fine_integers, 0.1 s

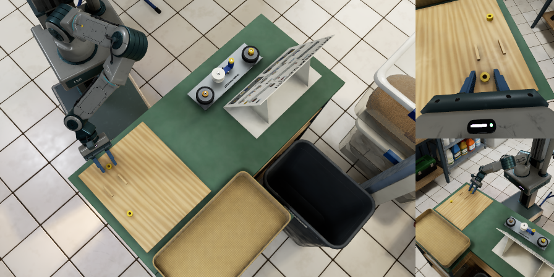R 558 -128 27, 70 5 -72, 5 -100 -1, 41. Base. Camera 1082 -72 1486, -27 21 -94, 53 84 4
55795,-12848,2718,-28825,-730,-11694,4091,0,0,0

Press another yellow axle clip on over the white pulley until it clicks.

55803,-12848,2721,-28821,-731,-11696,4091,1,5,-1
